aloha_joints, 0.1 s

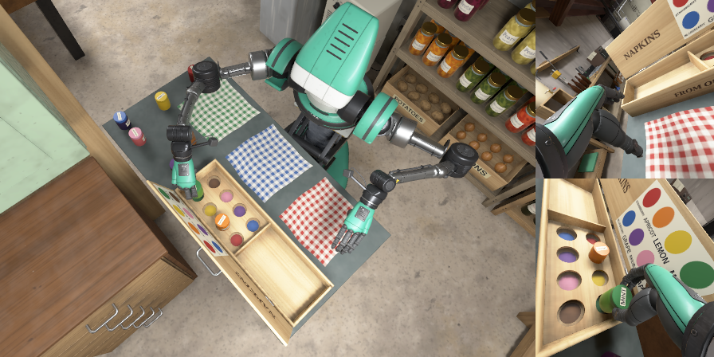R joints 107 42 -67 76 88 -74 -7, 682 -179 117, 1 0 -100, 77 63 1, 42, tips 17 16 124, 23 74 125, 6 72 126, -10 42 56, -22 42 51. L joints 70 99 -31 133 67 -60 51, 523 328 154, 34 2 -94, -94 -7 -34, 96, tips 15 12 123, 21 -106 124, 4 -106 125, -13 -107 122, -28 -104 102. Torso joints 112. Base. Camera 902 237 1264, -33 -18 -93, -59 81 5
[1.227, 1.728, -0.549, 2.327, 1.174, -1.049, 0.894, 1.00, 0.015, 0.012, 0.123, 0.021, -0.106, 0.124, 0.004, -0.106, 0.125, -0.013, -0.107, 0.122, -0.028, -0.104, 0.102, 1.865, 0.735, -1.167, 1.324, 1.530, -1.293, -0.120, 0.43, 0.017, 0.016, 0.124, 0.023, 0.074, 0.125, 0.006, 0.072, 0.126, -0.010, 0.042, 0.056, -0.022, 0.042, 0.051, 0.112, 0.000, 0.000, 0.000]

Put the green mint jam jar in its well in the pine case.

[1.227, 1.731, -0.551, 2.327, 1.175, -1.046, 0.894, 1.00, 0.015, 0.012, 0.123, 0.021, -0.106, 0.124, 0.004, -0.106, 0.125, -0.013, -0.107, 0.122, -0.028, -0.104, 0.102, 1.838, 0.749, -1.168, 1.346, 1.520, -1.268, -0.114, 0.28, 0.018, 0.038, 0.120, 0.023, 0.063, 0.123, 0.006, 0.063, 0.123, -0.010, 0.042, 0.056, -0.021, 0.041, 0.051, 0.112, 0.000, 0.000, 0.000]
